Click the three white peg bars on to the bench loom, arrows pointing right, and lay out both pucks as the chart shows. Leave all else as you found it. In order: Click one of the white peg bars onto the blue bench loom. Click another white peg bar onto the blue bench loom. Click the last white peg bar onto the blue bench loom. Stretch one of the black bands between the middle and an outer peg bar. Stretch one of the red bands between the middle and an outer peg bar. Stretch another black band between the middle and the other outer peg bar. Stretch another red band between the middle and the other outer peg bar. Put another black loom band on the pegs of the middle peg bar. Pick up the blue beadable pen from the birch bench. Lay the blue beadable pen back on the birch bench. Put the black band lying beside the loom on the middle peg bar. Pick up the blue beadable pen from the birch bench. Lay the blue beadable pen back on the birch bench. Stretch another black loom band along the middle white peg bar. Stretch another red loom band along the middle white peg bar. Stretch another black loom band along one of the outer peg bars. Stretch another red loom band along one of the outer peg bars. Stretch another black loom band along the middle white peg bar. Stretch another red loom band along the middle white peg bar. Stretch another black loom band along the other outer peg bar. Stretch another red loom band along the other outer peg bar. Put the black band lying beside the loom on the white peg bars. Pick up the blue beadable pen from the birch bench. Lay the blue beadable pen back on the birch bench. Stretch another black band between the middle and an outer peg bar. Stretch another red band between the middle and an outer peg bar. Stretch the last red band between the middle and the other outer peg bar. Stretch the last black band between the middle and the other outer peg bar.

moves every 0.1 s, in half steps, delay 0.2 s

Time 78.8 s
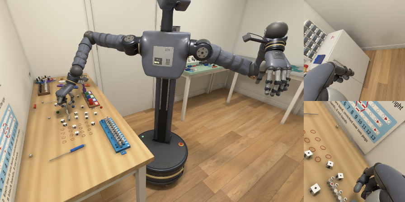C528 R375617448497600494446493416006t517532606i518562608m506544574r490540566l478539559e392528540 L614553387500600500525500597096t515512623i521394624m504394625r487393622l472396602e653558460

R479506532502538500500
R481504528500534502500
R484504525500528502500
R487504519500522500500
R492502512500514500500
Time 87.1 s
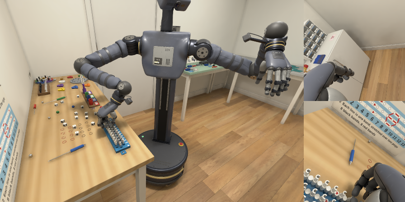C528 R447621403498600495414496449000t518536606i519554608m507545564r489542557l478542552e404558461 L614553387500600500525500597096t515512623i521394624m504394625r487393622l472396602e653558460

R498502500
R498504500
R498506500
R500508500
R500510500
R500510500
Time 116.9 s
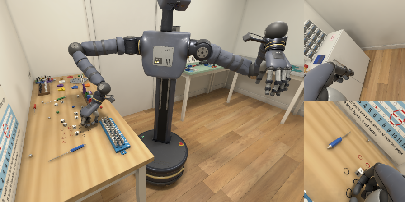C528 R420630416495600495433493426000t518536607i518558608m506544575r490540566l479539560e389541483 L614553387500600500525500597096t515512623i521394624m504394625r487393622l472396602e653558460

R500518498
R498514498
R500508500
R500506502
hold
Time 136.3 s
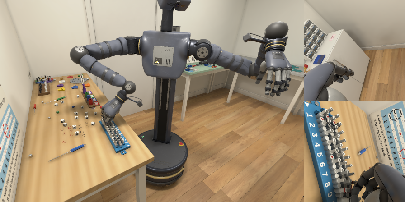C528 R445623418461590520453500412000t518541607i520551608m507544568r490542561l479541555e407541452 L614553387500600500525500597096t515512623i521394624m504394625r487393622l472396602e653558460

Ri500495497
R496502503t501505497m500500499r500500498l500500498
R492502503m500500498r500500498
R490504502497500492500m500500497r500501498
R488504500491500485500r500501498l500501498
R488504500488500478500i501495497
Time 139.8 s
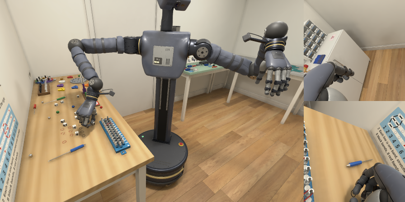C528 R420625406495600496483495402000t518536606i519558608m506544574r490540566l479539560e387536489 L614553387500600500525500597096t515512623i521394624m504394625r487393622l472396602e653558460

R480518491497492496500
R493506495498498498500
hold
hold
hold
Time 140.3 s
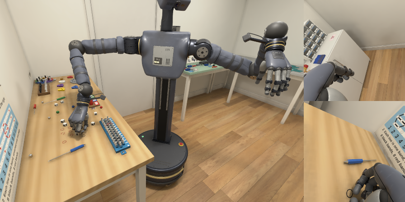C528 R415629403499600493491493401000t518536606i519558608m506544574r490540566l479539560e387538490 L614553387500600500525500597096t515512623i521394624m504394625r487393622l472396602e653558460

R500506500
R500510500
R500516498
R500518498
R500518498
R500514500500498500500
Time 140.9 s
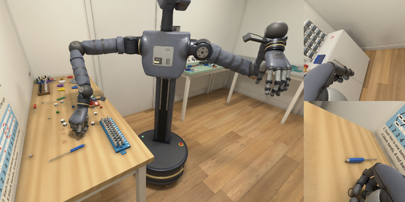C528 R415632403499600493490493401000t518536606i519558608m506544574r490540566l479539560e388539489 L614553387500600500525500597096t515512623i521394624m504394625r487393622l472396602e653558460

R500508500
R500506500
hold
hold
Rt500500501
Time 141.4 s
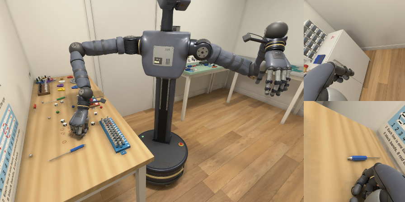C528 R415634403499600493491493401000t517537606i519558608m506544574r490540566l479539560e388541488 L614553387500600500525500597096t515512623i521394624m504394625r487393622l472396602e653558460

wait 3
R500502500t500503501i500496500
Ri500495500
hold
Rt500503500i500495499
Rt500503500i501495499
Rt500504500
Ri501495499
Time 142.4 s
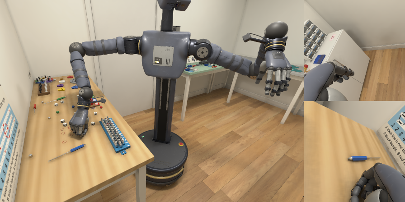C528 R415634403499600493491493401000t517540606i519552608m506544574r490540566l479539560e388541488 L614553387500600500525500597096t515512623i521394624m504394625r487393622l472396602e653558460

Rt500504500
Rt500501499i500498499
Rt501505497i501495497m500500498r500500498l500500498
Rm500500497r500500497
Ri501495497m500500497l501500497
Rm500500497r500500497
Rm500500497r500500497l501501498
Rm500500497r500500497l500500498
Rm500500497r500500497l500500498
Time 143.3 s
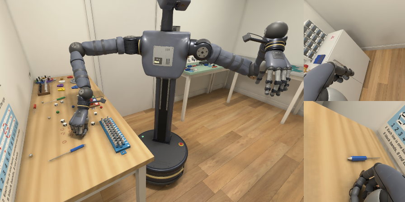C528 R415634402499600493491493401000t518541607i520551608m506544570r490540562l479539556e388541488 L614553387500600500525500597096t515512623i521394624m504394625r487393622l472396602e653558460

R500500502m500500497r500501498l500500498
R500494502t500504498i500496497
R502484500r499502499l500501499
R504474497r499501500
R509464496m500500501
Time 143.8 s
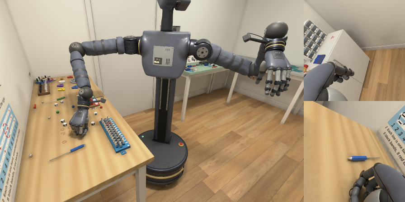C528 R415633403499600493491493401000t518541607i520551608m506544566r491541559l479540553e388540489 L613553387500600500525500597096t515512623i521394624m504394625r487393622l472396602e653558460

R515456495r500500501l500500501
R526452489
R538454485
R538464485m500500501
R530476486
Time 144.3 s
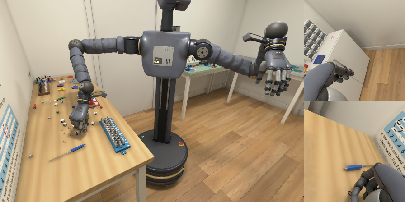C528 R420623401499600493491493401000t518541607i519551608m506544566r490541559l478541554e387536488 L613553387500600500525500597096t515512623i521394624m504394625r487393622l472396602e653558460

R517488491
R506496497
hold
hold
R517500493502492500500
R534498486506484501500
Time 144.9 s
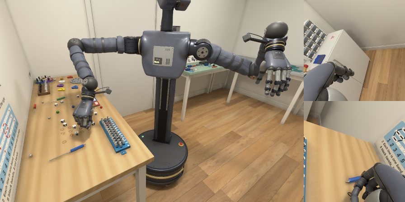C528 R425618399499600493491493401000t518541607i519551608m506544567r490541559l478541554e388535486 L614553387500600500525500597096t515512623i521394624m504394625r487393622l472396602e653558460

R555496476509474502500r500500501e518478444 Le500502500
R568496469511468502500e525482434
R577496466513464502500e530490429
R577498466513464504500e535484426
R577496466511464502500e544480421
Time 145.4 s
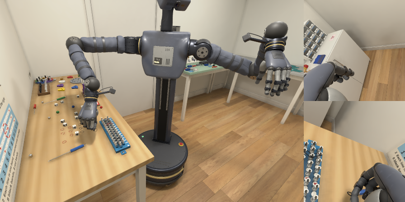C528 R438618393499600500512500401000t518541607i519551608m506544567r490541560l478541554e393531472 L614553387500600500525500597096t515512623i521394624m504394625r487393622l472396602e653558460

R577496466511464502500e542492431
R577496466511464502500e545502435
R573498468511464502500e549500436
R557508477509472502500e545500447
R538518485506482501500
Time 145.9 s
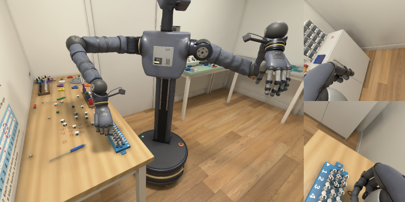C528 R456617385495600508540510409000t518541607i519551608m506544567r490541560l478541554e402529457 L614553387500600500525500597096t515512623i521394624m504394625r487393622l472396602e653558460

R517522495
R504522501500496500500
R495520505
R493514507
R494508509
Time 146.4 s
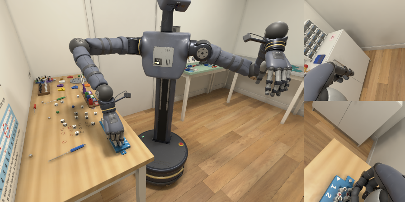C528 R465622382492599512554515417000t518541607i519551608m506544567r490541560l478541554e410532449 L614553387500600500525500597096t515512623i521394624m504394625r487393622l472396602e653558459

R496504511
R496504511495500507500
R498502511488498514500t500503498i500497498
R500502512484498521500
R504502509478496526500m500500501l501500501
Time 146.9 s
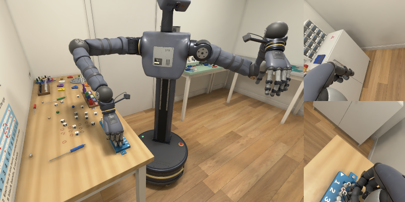C528 R464623384489599509554514417000t517541607i520551608m506544567r490541560l478541554e408531450 L614553387500600500525500597096t515512623i521394624m504394625r487393622l472396602e653558460

R503502508475496531500
R503500508475496529500
R502502510476496523500i501497499
R498502513479498516500
R493500516483498507500
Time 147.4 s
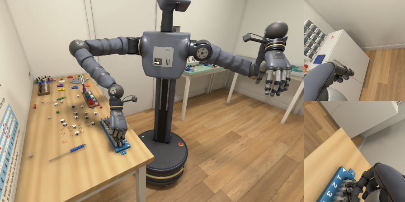C528 R464623386466593489554510416000t517540607i519551608m507544568r490541560l479541555e408535450 L614553387500600500525500597096t515512623i521394624m504394625r487393622l472396602e653558460

R487500517487500498500m500500499
R486500511491500496500
R486500503
R489500498
R491502496
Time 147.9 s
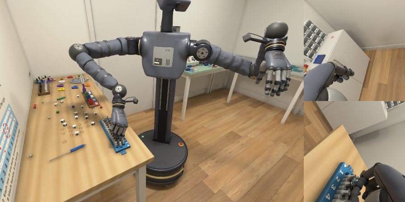C528 R461623389463590477554500416000t517541606i520551608m507544567r490541560l479541555e404539455 L613553387500600500525500597096t515512623i521394624m504394625r487393622l472396602e653558460

R495502497
hold
hold
hold
R500496500
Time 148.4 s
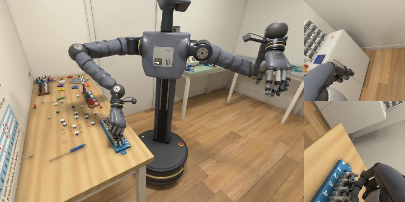C528 R460623388463590477554500416000t517541606i520551608m507544567r490541560l479541555e404538455 L614553387500600500525500597096t515512623i521394624m504394625r487393622l472396602e653558460

R500490500
R498484500500504498500m500500501e500486500
R496480501499510496500i500498498
R494480501497520494500
R490486502499528492500i500498499
R486490503498534490500t501502499i500498499
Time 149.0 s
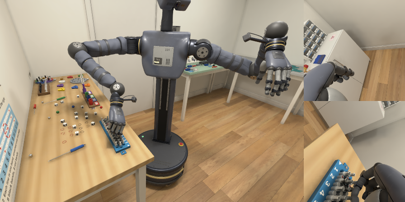C528 R459619388464591478550499413000t517541606i520551608m507544568r490541560l479541555e403536456 L614553387500600500525500597096t515512623i521394624m504394625r487393622l472396602e653558460

R487492504498536488500
R487494504498536488500
R486494503496536491500e502506498
R486494503496536491500i501498499
R487494504498536488500i501499499
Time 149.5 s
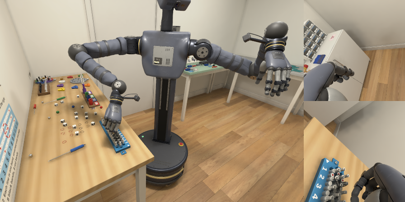C528 R456617389468594488520494402000t517540606i519552608m507544568r490541560l479541555e403540457 L614553387500600500525500597096t515512623i521394624m504394625r487393622l472396602e653558460

R485494505498536488500
R485494505498536488500
R487494504498538488500
R486494503498538490500e503504495
R486494503498536490500e503502495
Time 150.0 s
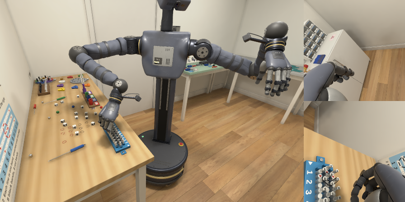C528 R453616391475597495486491401000t517541606i520552608m507544568r490541560l479541555e403543457 L614553387500600500525500597096t515512623i521394624m504394625r487393622l472396602e653558460

R486492503496536491500e502504498
R487494504498536488500e500506500
R487494504498536488500e504506497
R485494505498536490500
R485494505498536490500
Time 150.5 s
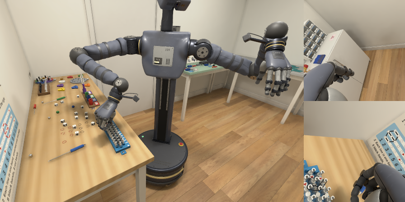C528 R449614392485599500453492412000t517541606i520552608m507544568r490541560l479541555e404544457 L614553387500600500525500597096t515512623i521394624m504394625r487393622l472396602e653558460

R485494505498536488500
R485494505496536489500
R487494506498534490500
R487494504498532490500
R491496504499524492500e500500500
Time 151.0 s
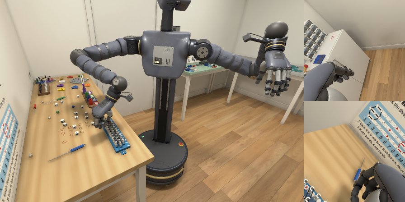C528 R446612393495600501426497433000t517541606i520552608m507544568r490541560l479541555e404546457 L614553387500600500525500597096t515512623i521394624m504394625r487393622l472396602e653558460

R492498503499516496500t500501498e502498498
R496498501500508498500e502498498
hold
hold
hold
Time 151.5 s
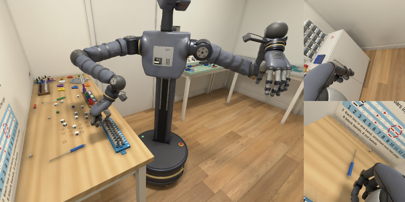C528 R444612394500600500416500446000t517540606i520552607m507544568r490541560l479541555e404546457 L614553387500600500525500597096t515512623i521394624m504394625r487393622l472396602e653558460

Rt501499503i499504506m500499504
Rt500483515i498522517m499500521r500500501
Rt497464519i500541518m498525548r500500502l500499501
Rt497454513i504544509m499549550r500498503l500500502
Rt500464503m501559532r500498504l500500502
Rt500481498r500499503l500500502
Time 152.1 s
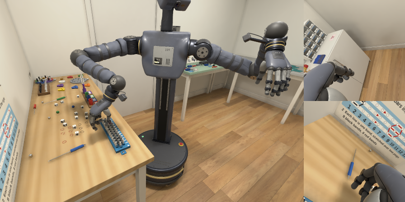C528 R444612394500600500416500446056t515507625i520591627m505564616r490541562l479540556e404546457 L614553387500600500525500597096t515512623i521394624m504394625r487393622l472396602e653558460

Rt500493498i502506498m501520500
Rr500501501l500500501
Rt500504501i501495500m500496499l500499502
R498500498500506500500t500513501i500485501m500488500
R493500495500512500500t500516501i500485501m500487500
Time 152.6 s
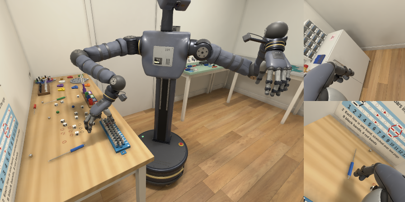C528 R444612394500600500416500446096t515488623i524604624m506605625r490540566l478540559e404546457 L614553387500600500525500597096t515512623i521394624m504394625r487393622l472396602e653558460

R486502490500520500500t500513500i500487500m500487500
R481504487500528500500t500512500i500488500m500488500
R477506486500534500500t500514500i500488500m500488500
R475504484500538500500t500513500i500488500m500488500
R475504484500540500500t500511500i500488500m500488500
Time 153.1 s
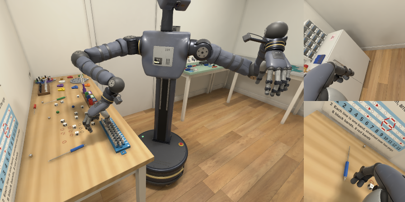C528 R440613391500600500407500464056t515511624i524580625m506583625r490540566l478539560e406548454 L614553387500600500525500597096t515512623i521394624m504394625r487393622l472396602e653558460

R475504484500540500500t500509500i500495500m500488500e519504480
R474504482500538500500t500508500i500495500m500495500
R474504480498538500500t500503500i500497500m500495500
R474506482500540500500t500503500m500498500
R475504484500540500500t500503499i500498499m500497499r500500499l501500499
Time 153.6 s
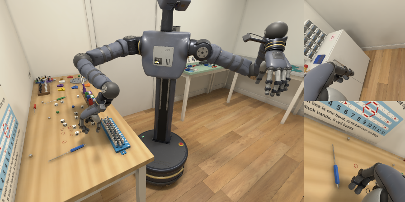C528 R433614387501600500400501500029t515525624i524569625m506569625r490540566l478539560e411550450 L614553387500600500525500597096t515512623i521394624m504394625r487393622l472396602e653558460

R475504484500538502500t500502500i500499500m500499500r499500500l501500500
R474506482500538502500t500503500i500498500m500498500r500500499l500500499
R475508484500538500500t500503500r500500498l500500498
R475508484498536500500t500499500i500501500m500501500r500500501l500500501
R477510484498534502500l500500501e527500481
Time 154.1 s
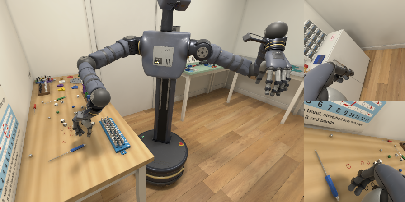C528 R426615382500600500406500535022t515528624i524566625m506566625r490540565l478539558e418553445 L614553387500600500525500597096t515512623i521394624m504394625r487393622l472396602e653558460

R479514486498530502500
R479516486498526502500
R479518486498526500500
R479518486496526501500
R481520485496524503500
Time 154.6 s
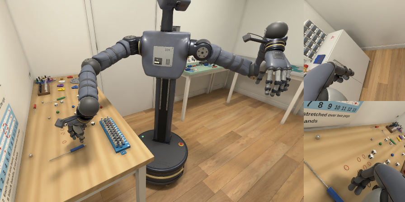C528 R421619378499600499420500560026t515526624i524568625m506568625r490540566l478539560e426554440 L614553387500600500525500597096t515512623i521394624m504394625r487393622l472396602e653558460

R481520487498522502500
R484516489498520502500
R488512492498516502500
R493508495498510500500
hold
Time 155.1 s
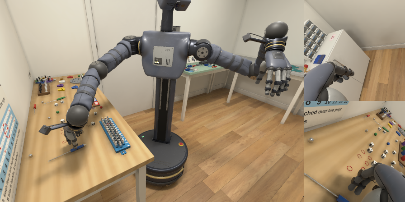C528 R416624375497600498433500574026t515526624i524568625m506568625r490540566l478539560e437556434 L614553387500600500525500597096t515512623i521394624m504394625r487393622l472396602e653558460

hold
hold
R500506500t500502500i500499500
R500514500t500505499i499498499m500498499r500500498l501500498
R500522500t500501500i500499500m500499500r500500499l501500500
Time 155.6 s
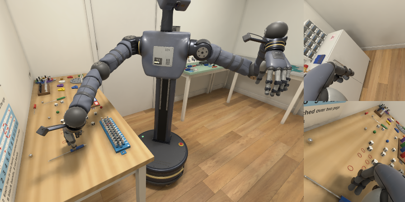C528 R416625374498600497434501575026t515527624i524567625m506568625r490540566l478539560e438556434 L614553387500600500525500597096t515512623i521394624m504394625r487393622l472396602e653558460

R500524500t500503499i500498500m500498500r500500498l501500499
R500520500i500499500m500499500r500500497l500501498
R500512500t500499500i500499500m500499500r500500501l500500501
R500506500t500501500r500500501l500500501
Rt500502500i500499500r500501499l500500499
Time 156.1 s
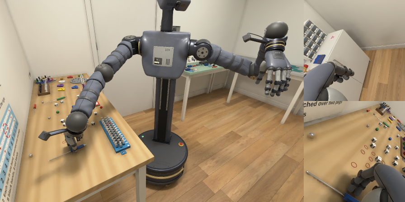C528 R416629374498600497434501575020t515531623i524565625m506566625r490540563l479540557e442558433 L614553387500600500525500597096t515512623i521394624m504394625r487393622l472396602e653558460

Rr500500497
Rm500499500r500500497l500500497
Rt499500501i500497500m500497501r500500503l500499502
Rt499501501i500496500
Rt500502501m500496501r500500503
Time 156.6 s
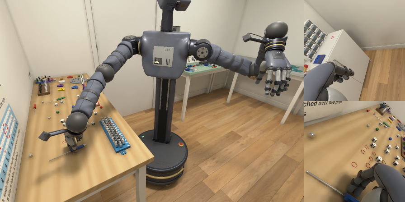C528 R416630374497600497434500575018t516532623i524565625m506565624r490540562l478540556e443559433 L614553387500600500525500597096t515512623i521394624m504394625r487393622l472396602e653558460

R500502500500500500500t500504500i500496500m500496500
Rt500504500i500496500m500495500
Rt500505500i500496500m500495500
Rt500501500i499500500m501500500
Rt501508497i499498499m500498498r500500499
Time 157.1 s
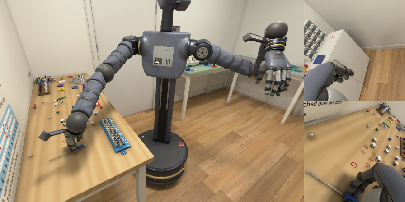C528 R416629374497600497434500575010t515534625i524559626m506559626r490540566l478539559e443559433 L614553387500600500525500597096t515512623i521394624m504394625r487393622l472396602e653558460

Rr500500498l501501498
Rt501509498i500495499m499496499r500500497
R500502500t501507498l501501498
Rr500501498
Rl500500499
hold
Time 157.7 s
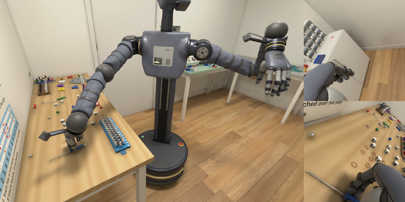C528 R416629374497600497434500575008t515535624i524559626m506559625r490540563l479540557e443559433 L614553387500600500525500597096t515512623i521394624m504394625r487393622l472396602e653558460

R500500500
R500496500
R500492500
R500488500
R500490500
R498492500t499503499m500498499
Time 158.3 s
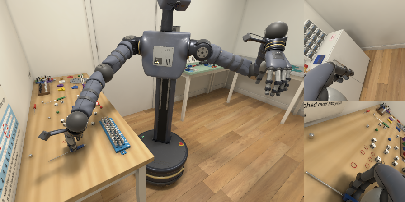C528 R416628374497600497434500575004t516538623i524557625m506557625r490541562l479540556e441558433 L614553387500600500525500597096t515512623i521394624m504394625r487393622l472396602e653558460

Rt500503500r500500499
R500498500t500503499m500499499l500500499
Rt500496502i500499501m501499501r500499504l500499503
Rt499498502i500498501m501498502
Ri500497501
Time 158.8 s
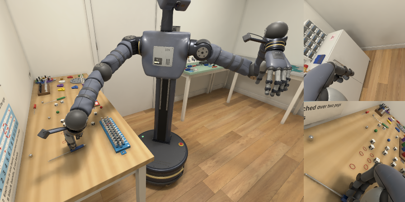C528 R416627374497600497434500575000t516543622i523555625m506555624r490541562l478540556e440558433 L614553387500600500525500597096t515512623i521394624m504394625r487393622l472396602e653558460

Rt500503501i500496500m500496501
Rt501506498i500496498m499497498
Rt501508497i499496498m499496498r500500499l501501499
Rt500500499i500506501m499496497
Rt500480503i501522504m499488482
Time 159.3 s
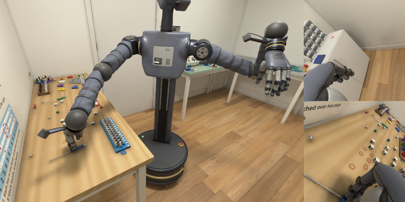C528 R416627374497600497434500575000t515542624i524551625m506552625r490540566l478539559e440558433 L614553387500600500525500597096t515512623i521394624m504394625r487393622l472396602e653558460

Rt498464503i497538503m499487464l500500501
Rt498457500i492543498m500495457r500500501
Rt501466497i492532495m501504470
Rt502479496i494517495
Rt502488497m501502495
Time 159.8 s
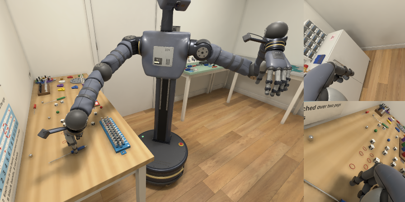C528 R416627374497600497434500575048t513504626i519595627m505540583r490540565l479539559e440558433 L614553387500600500525500597096t515512623i521394624m504394625r487393622l472396602e653558460

hold
Rt500506501i500497501m500500499
Rt500515501i500488501
Rt500516497i500488500
R500502500t500513492i500490496
